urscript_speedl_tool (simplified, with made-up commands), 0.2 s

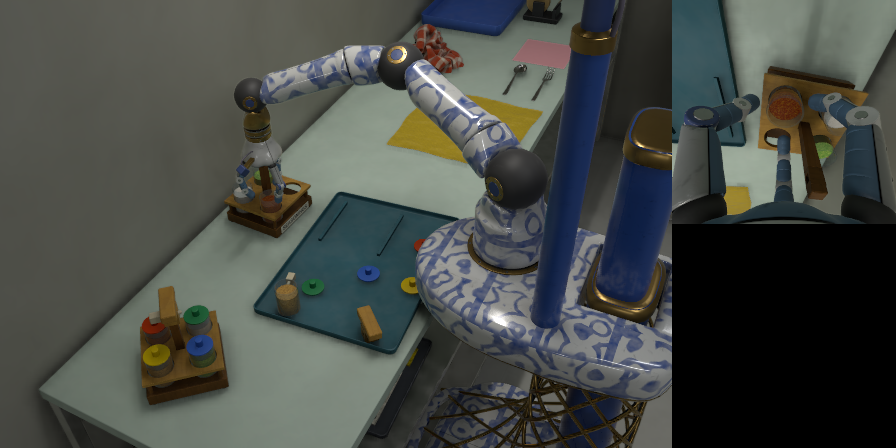R -228 992 1345, 2 100 -1, -62 2 79, 63, tips 0 -40 147, 34 20 147, -34 20 147. Base. Camera 1927, -4 63 77, 100 7 0

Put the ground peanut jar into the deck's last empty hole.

speedl(in_tool([0.057, -0.106, -0.030, 0.02, 0.09, -0.21]), a=5)
rq_move(140)
set_thumb([0.000, 0.000, 0.000])
set_index([0.000, 0.000, 0.000])
set_middle([0.000, 0.000, 0.000])
set_base([0.000, 0.000, 0.00])
